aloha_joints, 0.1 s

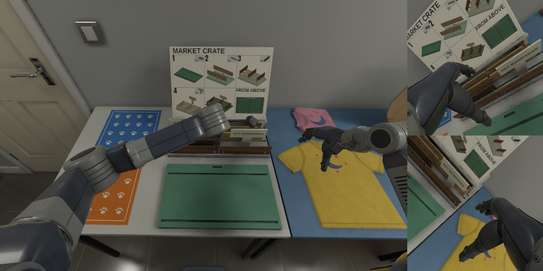R joints 83 53 -74 101 60 -72 -8, 474 -359 208, 0 0 -100, 97 25 0, 96, tips 15 -12 123, 21 106 124, 4 106 125, -13 107 122, -28 104 102. L joints 6 60 -73 80 20 -80 66, 567 -50 202, 9 -4 -99, -100 3 -9, 96, tips 15 12 123, 24 -105 124, 6 -106 125, -10 -40 66, -22 -39 60. Torso joints 671. Base. Head 0 50. Camera 111 -2 728, 64 0 -77, 0 -100 0
[0.102, 1.049, -1.270, 1.404, 0.340, -1.391, 1.154, 1.00, 0.015, 0.012, 0.123, 0.024, -0.105, 0.124, 0.006, -0.106, 0.125, -0.010, -0.040, 0.066, -0.022, -0.039, 0.060, 1.453, 0.930, -1.299, 1.765, 1.041, -1.264, -0.140, 1.00, 0.015, -0.012, 0.123, 0.021, 0.106, 0.124, 0.004, 0.106, 0.125, -0.013, 0.107, 0.122, -0.028, 0.104, 0.102, 0.671, 0.000, 0.000, 0.000, 0.001, 0.869]

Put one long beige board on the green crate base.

[0.111, 1.063, -1.318, 1.397, 0.337, -1.394, 1.186, 1.00, 0.015, 0.012, 0.123, 0.024, -0.106, 0.124, 0.006, -0.106, 0.125, -0.010, -0.040, 0.066, -0.021, -0.038, 0.061, 1.452, 0.931, -1.298, 1.765, 1.042, -1.264, -0.139, 1.00, 0.015, -0.012, 0.123, 0.021, 0.106, 0.124, 0.004, 0.106, 0.125, -0.013, 0.107, 0.122, -0.028, 0.104, 0.102, 0.670, 0.000, 0.000, 0.000, 0.001, 0.869]
